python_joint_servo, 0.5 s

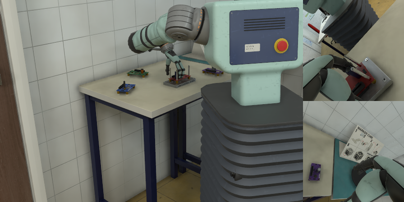R joints 119 67 -80 120 -126 98 -129, 466 -116 342, 0 0 -100, 100 0 0, 81, tips 13 -10 103, 18 89 104, 3 90 105. L joints 65 40 -51 64 146 -125 -65, 498 182 43, -1 0 -100, 80 60 -1, 68, tips 13 1 105, 20 -79 105, 5 -80 105. Torso joints 233. Base. Camera -1173 511 563, 93 -12 -36, -14 -99 -3
right.servo_j([2.078, 1.172, -1.395, 2.090, -2.206, 1.706, -2.254])
right.gripper.move(0.081)
right.move_thumb(0.013, -0.010, 0.103)
right.move_index(0.018, 0.089, 0.104)
right.move_middle(0.003, 0.090, 0.105)
left.servo_j([1.131, 0.693, -0.898, 1.122, 2.544, -2.185, -1.133])
left.gripper.move(0.068)
left.move_thumb(0.013, 0.001, 0.105)
left.move_index(0.020, -0.079, 0.105)
left.move_middle(0.005, -0.080, 0.105)
torso.move(0.233)
base.move(0.000, 0.000, 0.000)

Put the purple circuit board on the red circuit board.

right.servo_j([2.079, 1.173, -1.394, 2.091, -2.206, 1.707, -2.254])
left.servo_j([1.233, 0.800, -0.892, 1.267, 2.638, -2.093, -0.879])
left.gripper.move(0.069)
left.move_thumb(0.012, 0.001, 0.105)
left.move_index(0.020, -0.080, 0.105)
left.move_middle(0.005, -0.081, 0.105)
